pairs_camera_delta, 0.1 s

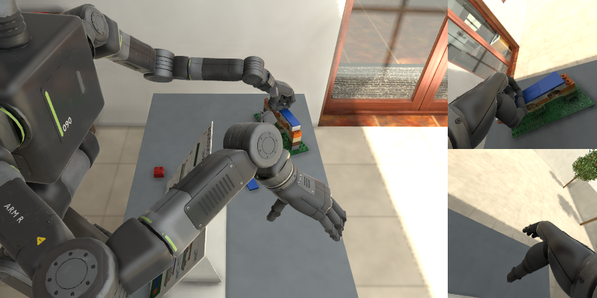R 150 135 720, 0 73 69, 99 10 -11, 96, tips 15 -12 123, 21 106 124, 4 106 125, -13 107 122, -28 104 102. L 208 -137 1357, 8 71 70, -91 34 -25, 0, tips 17 -41 100, 20 -53 102, 7 -45 62, -10 -43 56, -22 -42 51. Base. Camera 1688, 0 -73 -69

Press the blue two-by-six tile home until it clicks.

R: position x=+3 y=+0 z=+2 rotation rx=-0.1 ry=-0.1 rz=+0.1 thumb thumb_x=+0 thumb_y=+0 thumb_z=+0 | L: position x=-4 y=+10 z=+8 rotation rx=+0.0 ry=-1.1 rz=+1.3 thumb thumb_x=+1 thumb_y=-1 thumb_z=+3 index index_x=-1 index_y=+0 index_z=+4 middle middle_x=+0 middle_y=+0 middle_z=+0 ring ring_x=+0 ring_y=+0 ring_z=+0 little little_x=+1 little_y=+1 little_z=+0 | base forward=+0 left=+0 turn_left=+0.0
